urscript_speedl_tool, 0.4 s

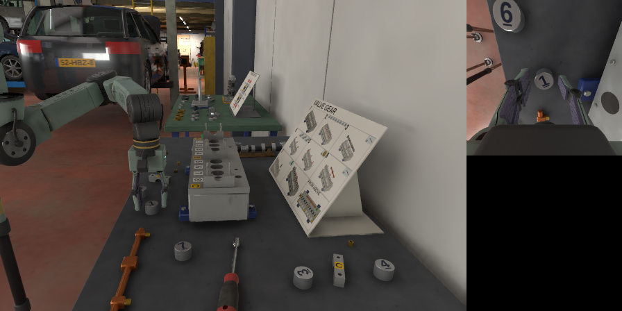R -210 383 730, 0 100 0, 100 0 9, 53. Base. Camera 418, 1 33 94, 100 -2 0

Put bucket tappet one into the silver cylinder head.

speedl(in_tool([0.000, 0.000, 0.000, 0.00, 0.00, 0.00]), a=5)
rq_move(199)
set_base([0.000, 0.000, 0.000])
